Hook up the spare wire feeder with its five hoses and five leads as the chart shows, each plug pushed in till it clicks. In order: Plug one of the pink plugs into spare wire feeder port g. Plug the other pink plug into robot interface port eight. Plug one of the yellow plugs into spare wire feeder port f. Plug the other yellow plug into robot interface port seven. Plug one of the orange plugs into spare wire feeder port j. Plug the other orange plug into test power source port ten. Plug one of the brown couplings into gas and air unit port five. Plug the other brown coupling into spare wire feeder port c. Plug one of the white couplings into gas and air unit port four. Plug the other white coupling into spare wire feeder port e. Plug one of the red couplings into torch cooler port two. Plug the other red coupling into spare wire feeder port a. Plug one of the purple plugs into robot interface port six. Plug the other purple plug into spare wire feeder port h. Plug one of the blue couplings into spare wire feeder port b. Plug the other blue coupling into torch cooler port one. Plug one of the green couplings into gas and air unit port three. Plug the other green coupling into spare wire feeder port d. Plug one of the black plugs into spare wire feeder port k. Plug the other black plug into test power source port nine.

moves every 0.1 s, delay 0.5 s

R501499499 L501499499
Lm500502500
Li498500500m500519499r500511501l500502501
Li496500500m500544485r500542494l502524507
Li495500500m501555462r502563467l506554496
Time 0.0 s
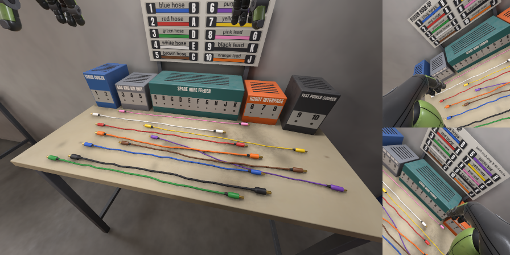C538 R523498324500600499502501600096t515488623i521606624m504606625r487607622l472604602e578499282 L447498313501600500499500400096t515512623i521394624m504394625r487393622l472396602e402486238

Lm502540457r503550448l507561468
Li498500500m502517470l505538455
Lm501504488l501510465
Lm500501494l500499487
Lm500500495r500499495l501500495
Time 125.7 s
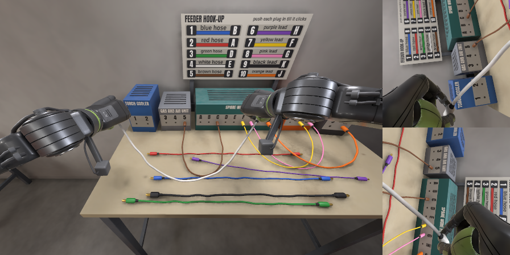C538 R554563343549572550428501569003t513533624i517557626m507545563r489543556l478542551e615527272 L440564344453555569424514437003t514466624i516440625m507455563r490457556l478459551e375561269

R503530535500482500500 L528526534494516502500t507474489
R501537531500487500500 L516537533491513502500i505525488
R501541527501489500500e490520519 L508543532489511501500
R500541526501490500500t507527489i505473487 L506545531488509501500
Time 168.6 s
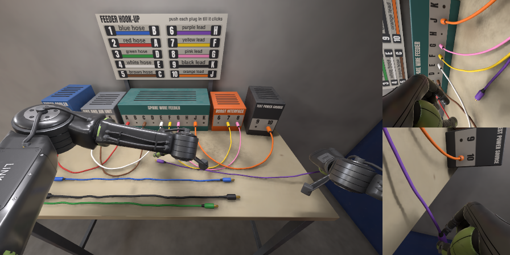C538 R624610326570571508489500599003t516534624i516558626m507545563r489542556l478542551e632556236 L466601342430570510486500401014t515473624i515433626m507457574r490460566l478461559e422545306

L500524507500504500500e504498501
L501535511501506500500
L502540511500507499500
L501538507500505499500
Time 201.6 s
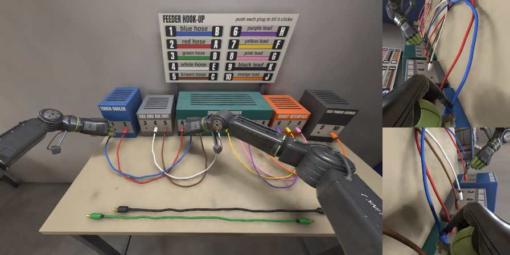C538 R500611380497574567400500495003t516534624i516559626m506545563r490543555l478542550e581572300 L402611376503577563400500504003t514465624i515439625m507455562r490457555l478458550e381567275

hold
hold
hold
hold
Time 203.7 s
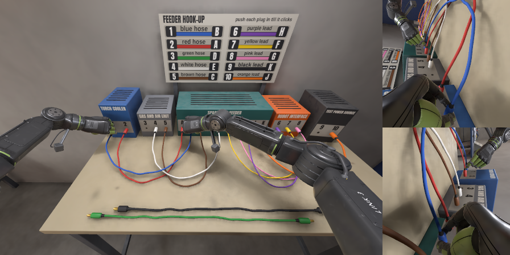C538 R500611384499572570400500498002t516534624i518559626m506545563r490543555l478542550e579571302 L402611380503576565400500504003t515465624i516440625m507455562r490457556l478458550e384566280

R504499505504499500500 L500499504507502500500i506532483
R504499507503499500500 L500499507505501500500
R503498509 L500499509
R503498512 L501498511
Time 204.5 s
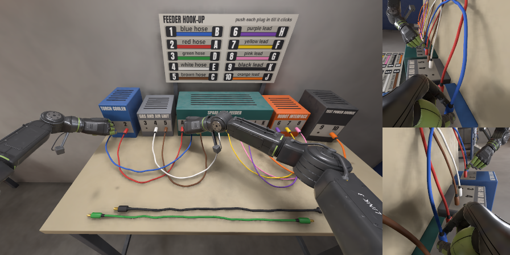C538 R501611385496568573400501494002t516534624i516559626m506545563r490543555l478542550e579572302 L401611382505570572400500508002t515464624i516440625m507455562r490457556l478458550e384568279

hold
hold
hold
R503499504t501525490i505475489 L501500503t501477490i504523490
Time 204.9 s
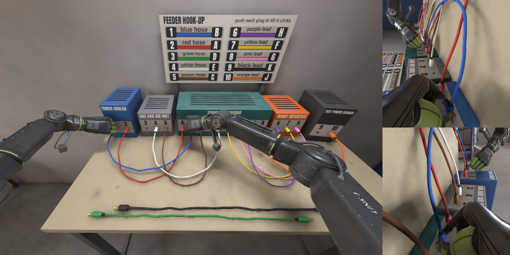C538 R500611388496569573400501494002t518534624i516558625m506545563r490543555l478542550e577572303 L402611385506569572400500508002t517464624i516440625m507455562r490457556l478458550e386569283

R501499499t500508498i501492498 L502500498t500493498i501507498
R500499499t500499500i500501500 L502500498t500501500i500499500
R501497499t501497500i500503500 L502498498t500503500i499497500
R502489497t500496499i500505499m500500501 L502490496t500506500i500495500m500500501
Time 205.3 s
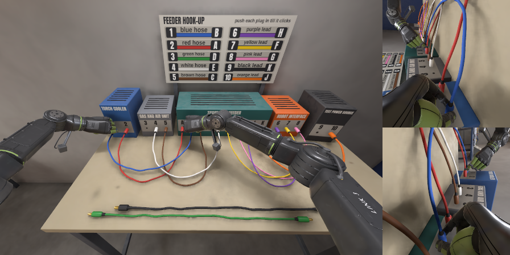C538 R500611388496568573400501494002t518534624i516558625m506545563r490543555l478542550e577573304 L401611385506569572400500508001t517463624i516439625m507455562r490457556l478458550e386569284

R501479492500501501500t498493499i499508499m500500502r500499502l500499501 L502479492t499508500i500494500m500500502r500500503l501502503
R501467481500505501500t498495500m500499507r500498506l501498505 L501468483501496500500t498507500i500498500m500502507r500502506l501502506
R503463471500510500500t498498500i499503500m500499504r500498504l501497505 L501464474500491500500t498503500m500501506r500503507l500501503
R514468466500516500500m500499507r500498506l501499506 L505470469501484500500m500501508r500502505l500501505e473480458
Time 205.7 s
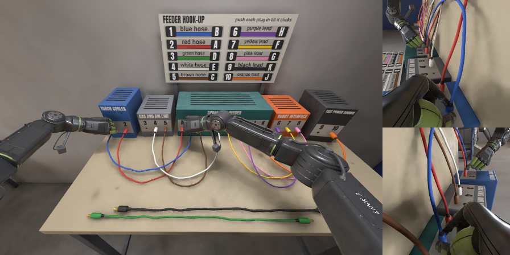C538 R500611386496568573400501494004t517532625i516559626m506545563r490543555l478542550e578572302 L402611383505569572400500507004t517465624i516438625m507455562r490457556l478458550e384569279

R526480468499522501500t499501500m500500505r500499505 L509480470502479499500r500500502
R535491475499523502500m500500505r500499505 L513490475503479498500m499501504r500500502l501501503
R537499481500521501500r500500502l500500502 L513496481503480498500m499500502r500500502
R536503484499519500500m500500502r500500501e516503490 L512500484503481498500l500500501
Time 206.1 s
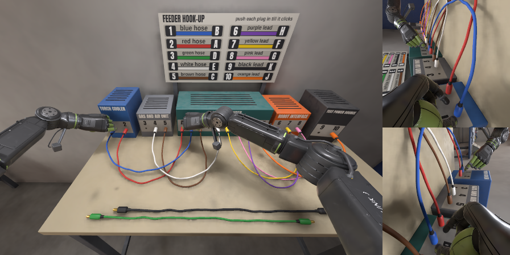C538 R500603382498568573400500497014t517526624i515567625m506544565r490542558l478541552e581569300 L402604379503569573400500505014t516473624i516433625m507455565r490457559l479459553e380566273

R533503484499518500500e514502491 L511500485503483498500l500500501
R531502484500518500500e512503492 L511500485502484498500
R534503483499519501500 L511501485502482498500
R540503481499521501500 L512501484503478499500
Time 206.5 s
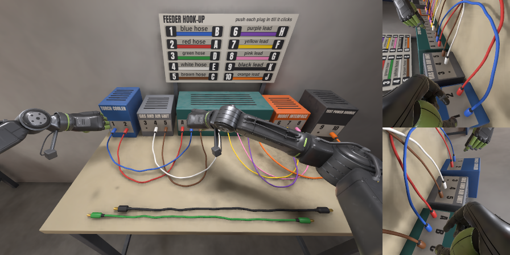C538 R510593370518568571403499525014t515527624i515568625m506543572r490540565l479539558e591567298 L404595368484567573403501478014t515474624i516433625m507457573r490459564l479460558e370558258

R545504479499524500500 L514501483502475499500
R547505478499525500500 L515500482502474498500
R548505479499525500500 L514501482501475498500
R548505479499525500500e513500488 L514503482499475498500
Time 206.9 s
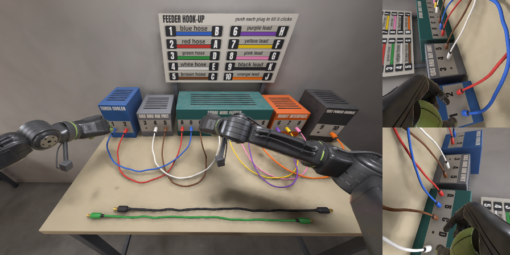C538 R525594363536569564413499550013t515527624i515568625m507543574r490540566l478539559e598568293 L408595362468565569411504454014t515473624i516433625m506457574r490459566l479461559e368557252

R547505479499525500500e513499488 L514504483497475498500
R548505479499525501500e512499487 L513504483496475498500
R548506479499526501500 L513504483495474498500
R548506479499526500500 L513504482495475498500
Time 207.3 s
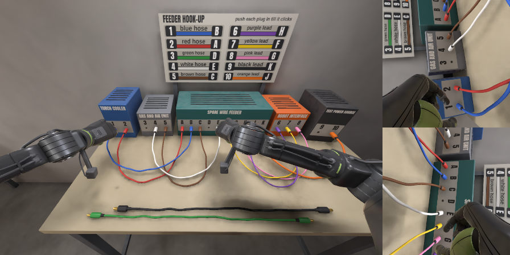C538 R543596354554570548435499576013t515527624i515567625m507543574r490540566l478539559e604570288 L412596354448564556431507428014t515473624i516433625m506457574r490459566l479461559e369560255

R544505481499523500500 L512504484495477499500
R535504485499518500500 L509503487495482499500
R522502489499511500500 L506502491496488499500
R509500494499505500500 L502501495498494500500
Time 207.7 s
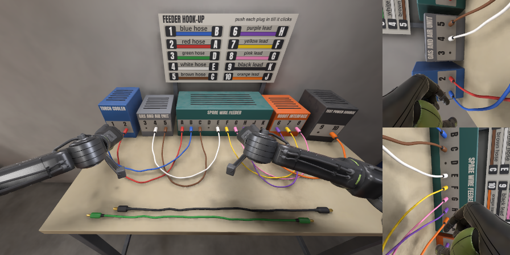C538 R564599344566571525466499594013t515527624i515567625m507543574r490540566l478539559e610571282 L417599346434568532462506408014t515473624i516433625m506457574r490459566l479461559e375565267

R501499498
R499499500
R500499500500500499500
hold
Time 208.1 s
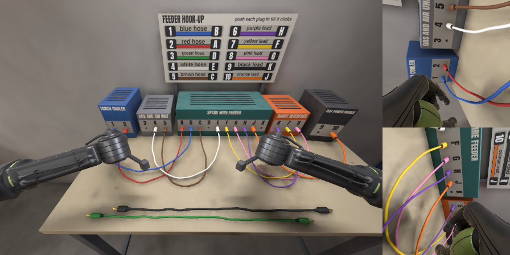C538 R582601335570571502498499600013t515527624i515567625m507543574r490540566l478539559e615571275 L422600339429571506493501400014t515473624i516433625m506457574r490459566l479461559e384569280

R500499499
hold
hold
R498499499 L499499499
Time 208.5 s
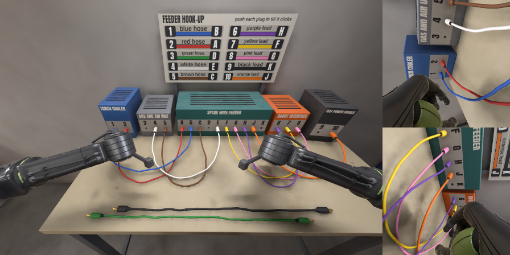C538 R584601334570571498503500600013t515527624i515567625m507543574r490540566l478539559e616571275 L422601338429571501498500400014t515473624i516433625m506457574r490459566l479461559e386570282

hold
hold
hold
B497500500
R500498499 B487499500
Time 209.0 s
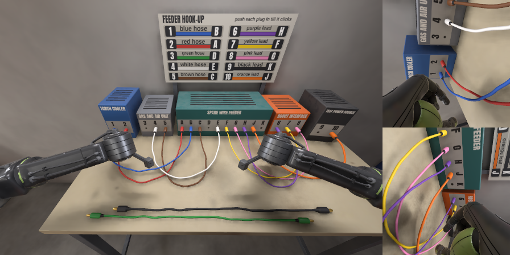C538 R584601334571571498503500600013t515527624i515567625m507543574r490540566l478539559e615571275 L422601338429571501498499400014t515473624i516433625m506457574r490459566l479461559e386570282

B473499500
L500497495 B459498500
B448498500
B442497499
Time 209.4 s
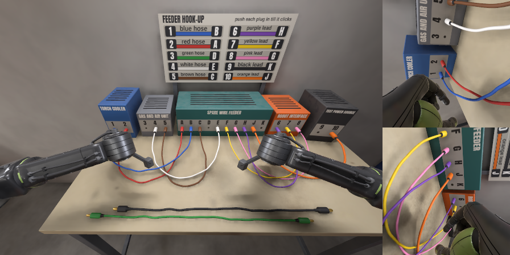C538 R584601334571571498503500600013t515527624i515567625m507543574r490540566l478539559e615572275 L422601338429571501498499400014t515473624i516433625m506457574r490459566l479461559e386570282

B441497499
B445498500
B453498500
B465498500
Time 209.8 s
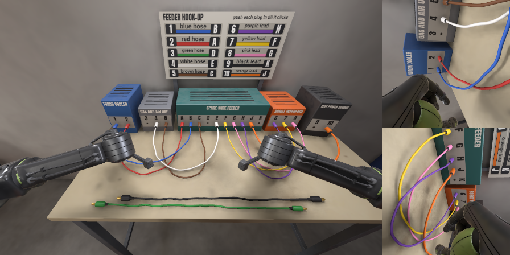C538 R584601333571571498503500600013t515527624i515567625m507543574r490540566l478539559e615571276 L422601336429571501498499400014t515473624i516433625m506457574r490459566l479461559e386569282

B479499500
hold
hold
hold
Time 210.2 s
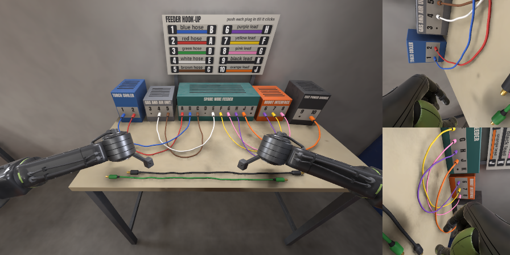C538 R584601335571571498503500600013t515527624i515567625m507543574r490540566l478539559e615572279 L422601338429570501498500400014t515473624i516433625m506457574r490459566l479461559e386570286

hold
hold
hold
hold
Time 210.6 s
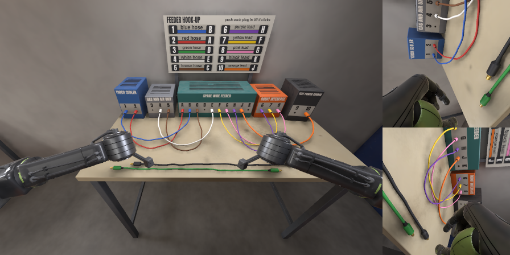C538 R584601335571571498503500600013t515527624i515567625m507543574r490540566l478539559e615572277 L422601339429571501498500400014t515473624i516433625m506457574r490459566l479461559e386570283

hold
hold
hold
R500511498t500501500 L501511499
